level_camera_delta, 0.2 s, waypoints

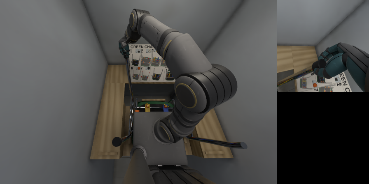R -75 368 443, -1 100 -8, -65 5 76, 23, tips 13 21 104, 20 56 105, 5 58 105. Base. Head 0 62. Camera 834, 0 88 47, 100 0 0

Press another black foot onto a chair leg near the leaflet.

R500509500500500500485t500510498i500497499m500492497 B501500500 E499500
